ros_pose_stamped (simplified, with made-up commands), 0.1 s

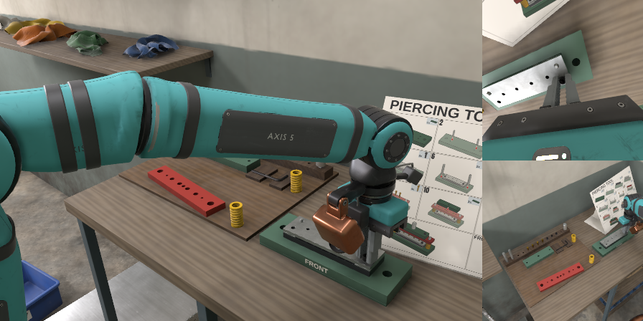R 536 -407 62, 0 0 -100, -47 -88 0, 12. Base. Camera -111 -486 572, 81 39 -45, 40 -91 -6
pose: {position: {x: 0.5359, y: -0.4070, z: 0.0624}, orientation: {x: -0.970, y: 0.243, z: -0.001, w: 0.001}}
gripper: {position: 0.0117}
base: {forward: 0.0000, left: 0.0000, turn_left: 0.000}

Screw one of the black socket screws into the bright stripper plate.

pose: {position: {x: 0.5358, y: -0.4076, z: 0.0621}, orientation: {x: -0.970, y: 0.242, z: 0.000, w: 0.001}}
gripper: {position: 0.0267}
base: {forward: 0.0002, left: 0.0000, turn_left: 0.000}
